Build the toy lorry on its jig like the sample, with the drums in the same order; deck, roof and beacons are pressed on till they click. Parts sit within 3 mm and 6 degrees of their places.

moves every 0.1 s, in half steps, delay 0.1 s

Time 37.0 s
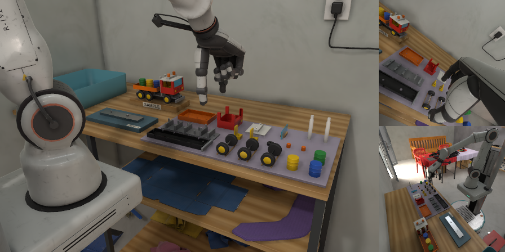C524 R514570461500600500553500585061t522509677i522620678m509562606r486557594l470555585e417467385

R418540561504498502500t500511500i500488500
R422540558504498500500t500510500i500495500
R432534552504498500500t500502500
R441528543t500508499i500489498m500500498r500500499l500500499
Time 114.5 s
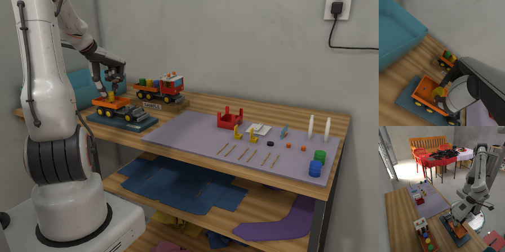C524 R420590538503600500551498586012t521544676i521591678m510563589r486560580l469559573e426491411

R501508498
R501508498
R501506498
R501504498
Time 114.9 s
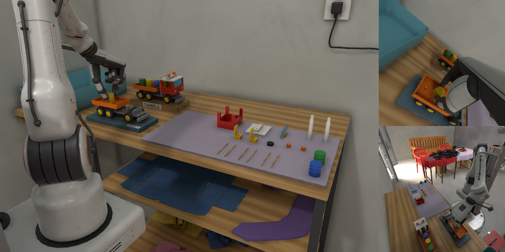C524 R420592538503600500551498586012t521544676i521591678m510563589r486560580l469559573e426491411

hold
hold
R501498498t500504499i501495499
R501496498t500501500i500499500
Rt500499500i500501500
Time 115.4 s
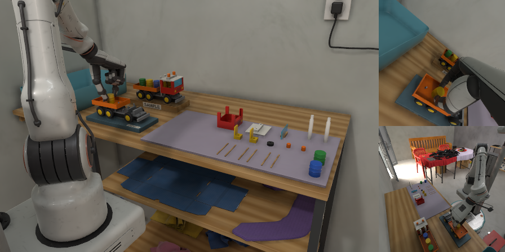C524 R420592538503600500551498586012t521544676i522592678m510563589r486560580l469559573e426491412

Rt500499500i500502500
Rt500498500i500502500
R501496498t500498500i500502500
R502484496
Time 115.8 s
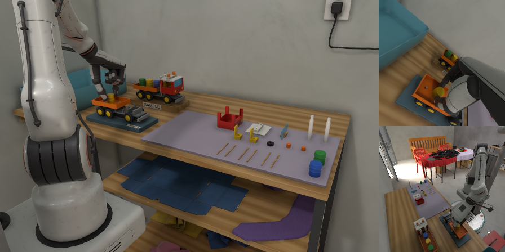C524 R420592538503600500551498586016t521542676i521594678m510563589r486560580l469559573e426491412

R507474495t500496500i500501500m500499507r500500504l500499502
R525472484t500496500i500501500m500498510r500498505l501497508
R547480471i500501500m499499512r500498510l500498505
R570488458l500499503
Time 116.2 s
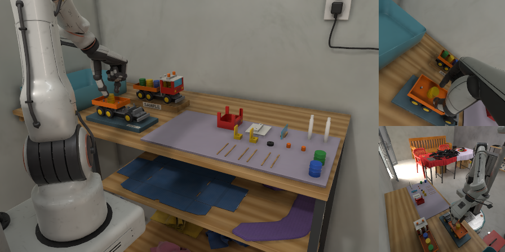C524 R423588536503600500551498586020t521538676i521596678m510561597r486559585l469556577e427491409

R589496447500498500500m499501506r500499506l500500502
R596502442500496500500r500500503
R596504442500496500500t501499500r500500503l501500502
R596504442500496500500r500500502l501500502
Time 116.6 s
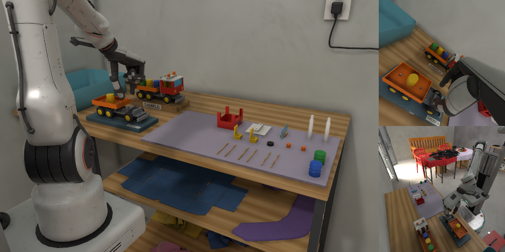C524 R442587525502600501549498587021t521537676i522597678m509562604r486557592l469556580e430489396

R596504442500496500500m500500501l501500502
R596504442501496498500l500500502
R596506442499496497500l500500502
R594504441499496497500l500500502
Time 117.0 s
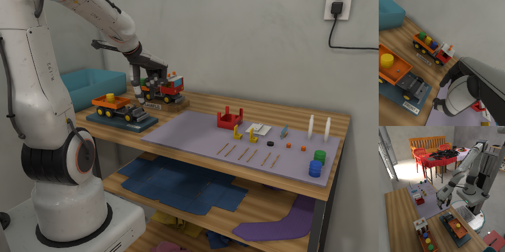C524 R463589513501600502546498589022t522536676i522597678m509562605r486557594l469556583e429489386

R594504441499496497500
R596504442499496497500l501499501
R596506442498496499500
R596506442498496499500
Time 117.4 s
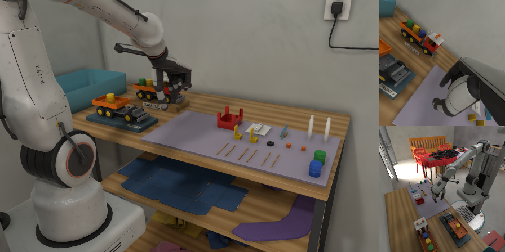C524 R483590500501600502543498590022t522536676i522597678m509562605r486557594l470556584e425490382

R595506444499496497500
R595504444499496497500
R596506442498496499500
R596506442498494499500
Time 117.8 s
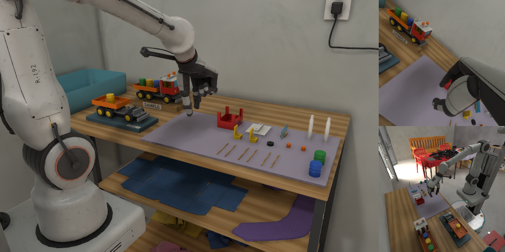C524 R504591488501600503540497592022t522536676i522597678m509562605r486557594l470555585e425489386

R595506444499494497500
R596506442499496497500
R593506443498496499500
R594506441498496499500
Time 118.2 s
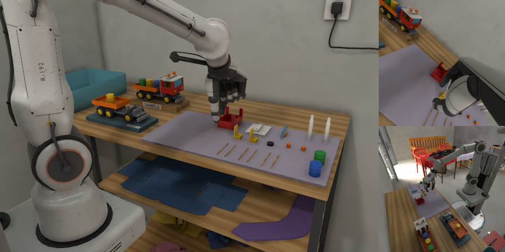C524 R525592476501600503537497593022t522536676i522597678m509562605r486557594l470555585e433489393

R593506443498496499500
R592506445499496497500
R593506443499496497500
R591504444500496500500
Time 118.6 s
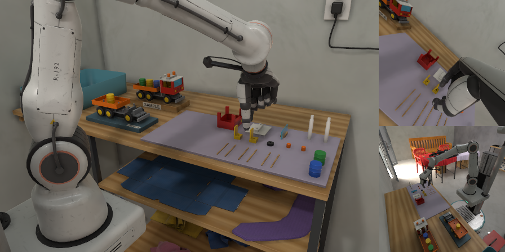C524 R546594464501600503533497594022t522536676i522597678m509562605r486557594l470555585e447491397

R593504443500496500500
R593506443498496499500
R592504445498496499500
R592504445
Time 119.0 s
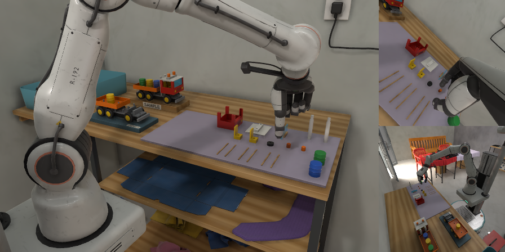C524 R566595451500600503530497595022t522536676i522597678m509562605r486557594l470555585e464496398

R593506443501498498500
R587510446501498498500
R574516453
R547522471499500497500
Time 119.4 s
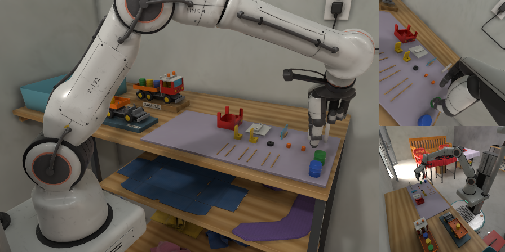C524 R586597440499600504528496596022t522536676i522597678m509562605r486557594l470555585e481505396

R521524486
R504514497
R500502500
R497496501
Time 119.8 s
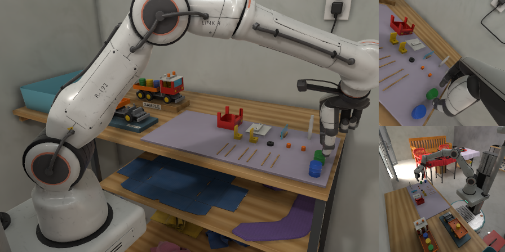C524 R591601437500600504527496596022t522536676i522597678m509562605r486557594l470555585e488510395

hold
hold
R492502503
R486508504
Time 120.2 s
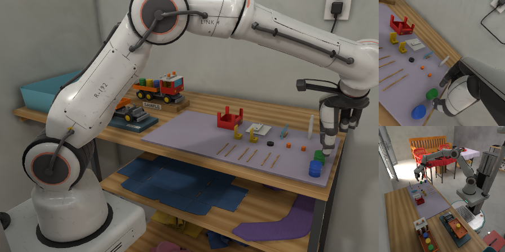C524 R591601437501600504528496596022t522536676i522597678m509562605r486557594l470555585e487510395

R485518503
R490524502
R495522502
R497514501t500501500i500498500
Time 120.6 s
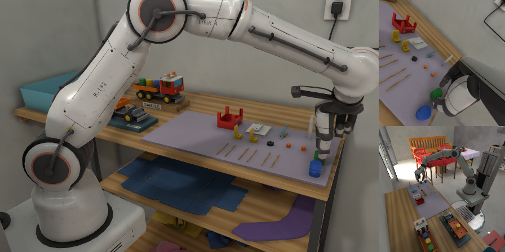C524 R589606438501600504528496596022t522536676i522597678m509562605r486557594l470555585e487509395

R496506500t500503500i500496500
R496502498
R498500499t500503500i500495500
Rt500503500i500496500
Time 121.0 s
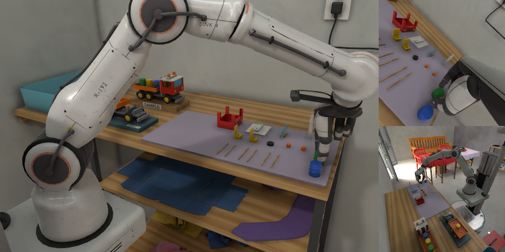C524 R589607437501600504528496596017t522539676i522594678m509562605r486557594l470555585e487509395

Ri500495500
Rt499503501i500495500
Rt499498501i499499500
Rt500503499i500497499m500500499r500500499l500500499
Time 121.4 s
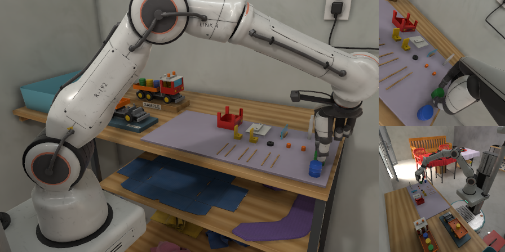C524 R589607438501600504528496596014t521541677i522590679m509562605r486557594l470555585e487510395

Rt501507498i501493498m500500496r500500496l500501497
Rt501510497i501491497m500500495l501501496
R496498500m500500495r500500496l501501496
R495498502t501510498i501491498m500500495r500500496l501501496
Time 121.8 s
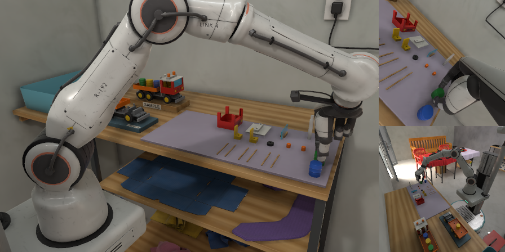C524 R589608438500600504528496596013t522541676i522588678m509562601r486557590l470556581e487510395

Rm500500496r500500496
Rm500500496r500501496l500501497
Rm500500496r500501496l500501497
hold
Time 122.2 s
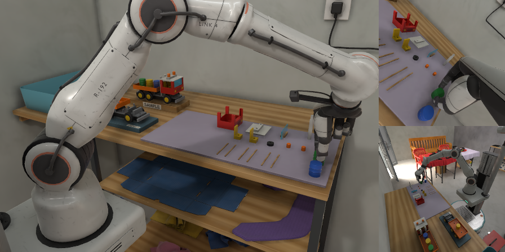C524 R589608438501600504528496596013t522542676i522588678m509562596r486557585l470557577e487509395

R496492500m500500496r500501496l500501497
R496482500m500500496l500501497
R483480507
R462486516m500501497r499502498
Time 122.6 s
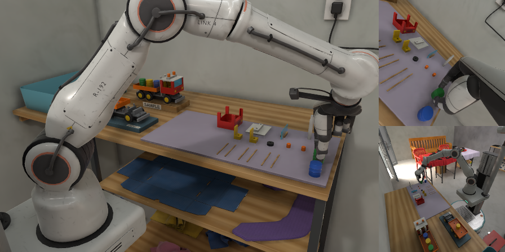C524 R588606438501600504528496596013t522542676i522589678m509563591r486558581l469559573e486509395

R438492528
R419496539
R407498544500502500500
R398498548
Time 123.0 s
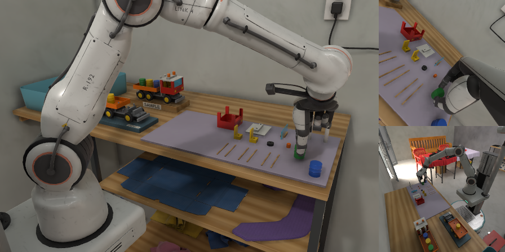C524 R574605445501600504528496596013t522542676i522589678m509563589r486560580l469559573e476502397

R399496546500504500500
R400498544499504502500
R402498544499504502500
R401498547501504503500
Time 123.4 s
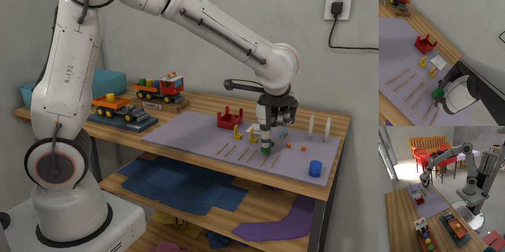C524 R552605455501600503531497595013t522542676i522589678m509563589r486560580l469559573e459494398

R401498547502504501500
R402498545
R402498545501502503500
R401498547501504503500
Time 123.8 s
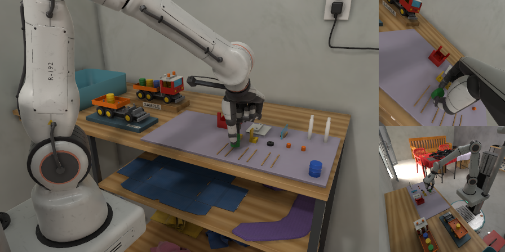C524 R530604465502600503534497594013t522542676i522589678m509563589r486560580l469559573e442490396

R401498547502504501500
R402498545502504501500
R403498546502504501500
R402496548502504501500
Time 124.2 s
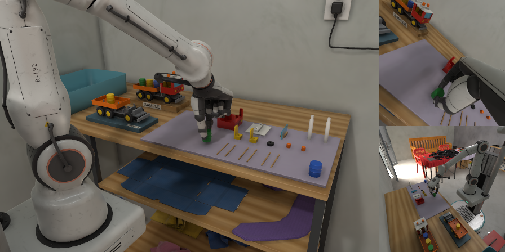C524 R509605475502600503537497593013t522542676i522589678m509563589r486560580l469559573e428489390

R407492548
R409488549501502503500
R416484548501504503500
R423480548501504503500
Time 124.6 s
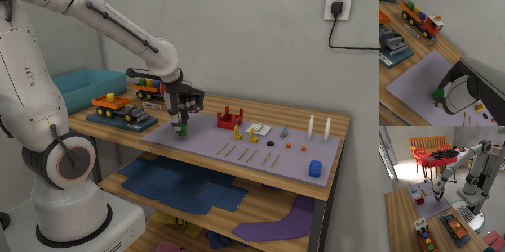C524 R489603486502600503540497592013t522542676i522589678m509563589r486560580l469559573e422490382

R428478546503504504500
R429474549503504504500
R431472550501504503500
R428470555502504501500
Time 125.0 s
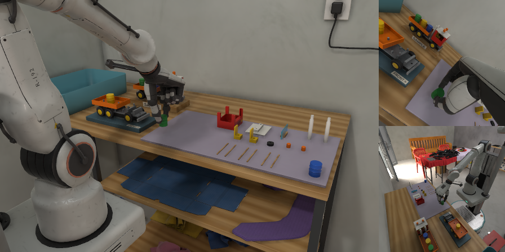C524 R473598496502600503542497591013t522542676i522589678m509563589r486560580l469559573e423491377

R422466558502504501500
R420462562501504503500
R420462562501504503500
R421466560501504503500
